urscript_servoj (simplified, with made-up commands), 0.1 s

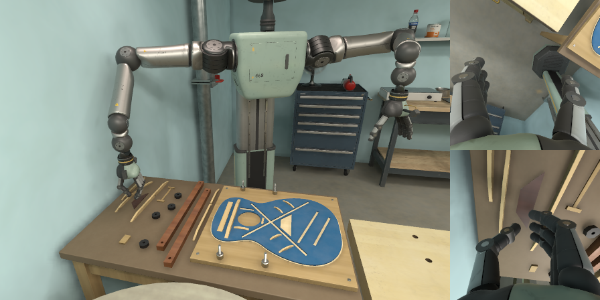R joints 59 99 -109 95 -40 1 1, 221 -629 59, 0 1 -100, 10 100 1, 14, tips 0 -17 144, 23 15 146, 0 15 146, -23 16 147. L joints 134 81 -137 126 -84 3 -137, 370 413 276, -1 1 -100, 0 -100 -1, 126, tips 0 76 145, 23 -74 147, 0 -74 147, -23 -74 147. Torso joints 926. Base. Camera 1226 -391 670, -90 15 -41, 17 98 -3
right: servoj([1.0342, 1.7282, -1.9080, 1.6634, -0.7037, 0.0180, 0.0224])
right: rq_move(226)
right: set_thumb([0.000, -0.017, 0.144])
right: set_index([0.023, 0.015, 0.146])
right: set_middle([0.000, 0.015, 0.146])
right: set_ring([-0.023, 0.016, 0.147])
left: servoj([2.3320, 1.4067, -2.3849, 2.2047, -1.4654, 0.0552, -2.3898])
left: rq_move(0)
left: set_thumb([0.000, 0.076, 0.145])
left: set_index([0.023, -0.074, 0.147])
left: set_middle([0.000, -0.074, 0.147])
left: set_ring([-0.023, -0.074, 0.147])
set_torso([0.926])
set_base([0.000, 0.000, 0.0000])

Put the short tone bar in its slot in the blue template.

right: servoj([1.0137, 1.7109, -1.9545, 1.5702, -0.6369, 0.0740, 0.1941])
right: rq_move(225)
right: set_ring([-0.023, 0.015, 0.146])
left: servoj([2.3308, 1.4059, -2.3855, 2.2036, -1.4637, 0.0551, -2.3904])
set_base([0.000, 0.000, 0.0002])
